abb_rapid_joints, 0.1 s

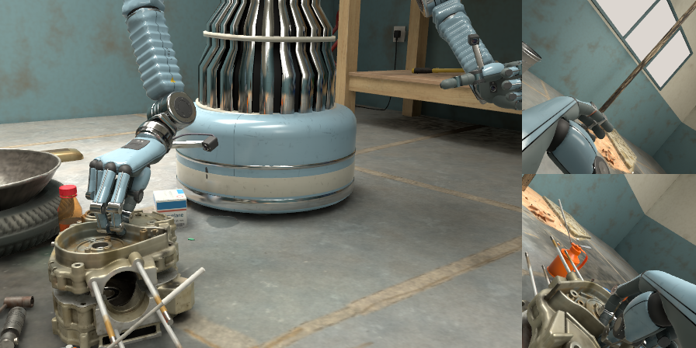R joints 16 37 -31 55 -59 -51 147, 383 -515 129, 11 -19 -98, 60 -77 21, 0, tips 16 81 126, 25 95 127, 7 95 127, -9 65 58, -20 62 60. L joints 41 28 -29 57 -13 48 114, 603 22 345, -17 -98 -10, -97 18 -15, 108, tips 16 -23 126, 25 -155 127, 7 -155 127, -11 -156 122, -28 -156 103. Torso joints 12. Camera 1144 -736 418, -82 52 -26, 53 85 1
T_ROB_R: MoveAbsJ [15.5,36.9,-30.6,55.4,-59.1,-50.7,147.4], vmax, fine, tool0;
T_ROB_R: g_MoveTo 0.0;
T_ROB_R: Set_thumb [16.3,80.5,125.9];
T_ROB_R: Set_index [25.1,95.1,127.1];
T_ROB_R: Set_middle [7.0,94.5,126.9];
T_ROB_R: Set_ring [-9.5,65.1,58.2];
T_ROB_R: Set_little [-20.5,61.7,60.0];
T_ROB_L: MoveAbsJ [40.5,27.6,-29.1,56.7,-12.9,48.4,113.7], vmax, fine, tool0;
T_ROB_L: g_MoveTo 108.0;
T_ROB_L: Set_thumb [16.1,-22.8,126.3];
T_ROB_L: Set_index [24.9,-155.3,127.3];
T_ROB_L: Set_middle [6.5,-155.1,127.3];
T_ROB_L: Set_ring [-11.4,-155.8,122.5];
T_ROB_L: Set_little [-28.0,-155.7,103.1];
Set_torso [11.7];

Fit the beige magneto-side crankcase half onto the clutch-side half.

T_ROB_R: MoveAbsJ [16.0,36.6,-30.4,54.8,-58.6,-49.9,147.6], vmax, fine, tool0;
T_ROB_R: Set_thumb [18.0,95.6,119.9];
T_ROB_R: Set_index [23.6,85.6,122.5];
T_ROB_R: Set_middle [6.2,85.3,121.5];
T_ROB_R: Set_ring [-9.6,65.1,57.7];
T_ROB_R: Set_little [-19.4,61.9,60.5];
T_ROB_L: MoveAbsJ [40.5,27.6,-29.1,56.6,-12.9,48.5,113.7], vmax, fine, tool0;
